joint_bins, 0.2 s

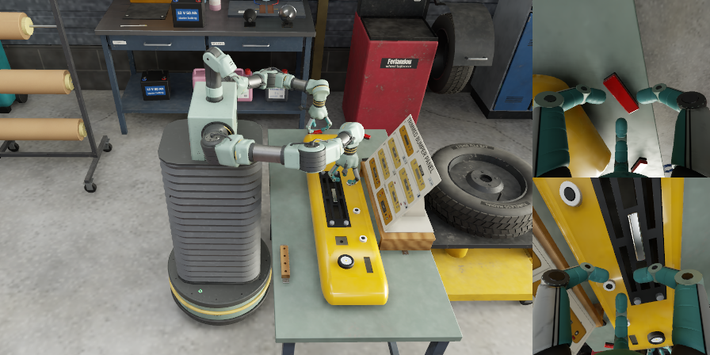R joints 102 25 -107 85 -107 95 73, 555 -132 127, 0 -1 -100, -71 70 0, 38, tips 0 -27 133, 23 14 133, -23 14 132. L joints 59 56 -59 94 -146 117 97, 493 380 24, 0 0 -100, -24 97 0, 47, tips 0 32 133, 27 -16 133, -28 -16 132. Torso joints 328. Base. Camera 203 -1589 1382, 2 76 -65, 100 -1 2

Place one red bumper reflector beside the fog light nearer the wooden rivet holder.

128 128 128 128 128 128 128 68 128 128 128 128 128 128 128 128 128 120 125 132 127 124 124 144 68 128 126 128 126 129 128 130 129 128 128 128 128 128
